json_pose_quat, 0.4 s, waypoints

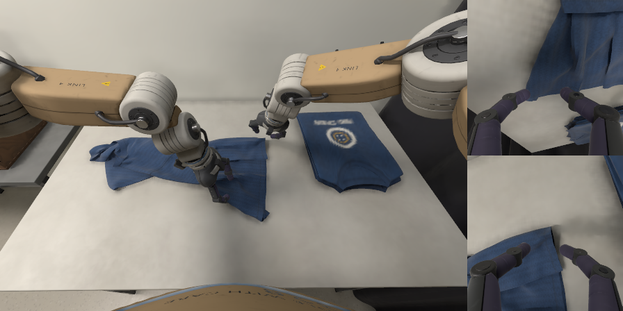R 570 -108 89, 46 3 -89, -27 -95 -17, 40, tips 0 -28 146, 0 28 147. L 361 16 95, 6 -37 -93, 98 -17 13, 41, tips 0 29 146, 0 -28 146. Base. Head 0 52. Camera 98 0 568, 62 0 -79, 0 -100 0
{"right": {"position": [0.570, -0.108, 0.089], "rotation": [0.051, -0.960, 0.153, -0.229], "gripper": 0.040, "thumb": [0.000, -0.028, 0.146], "index": [0.000, 0.028, 0.147]}, "left": {"position": [0.361, 0.016, 0.095], "rotation": [0.163, 0.758, 0.624, -0.094], "gripper": 0.041, "thumb": [0.000, 0.029, 0.146], "index": [0.000, -0.028, 0.146]}, "base": [0.000, 0.000, 0.000], "head": [0.000, 0.902]}

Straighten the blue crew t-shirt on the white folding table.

{"right": {"position": [0.583, -0.095, 0.054], "rotation": [0.000, -0.961, -0.001, -0.277], "thumb": [0.000, -0.029, 0.146]}, "left": {"position": [0.321, -0.054, 0.053], "rotation": [0.134, 0.693, 0.695, -0.136], "index": [0.000, -0.029, 0.147]}, "head": [0.000, 0.900]}
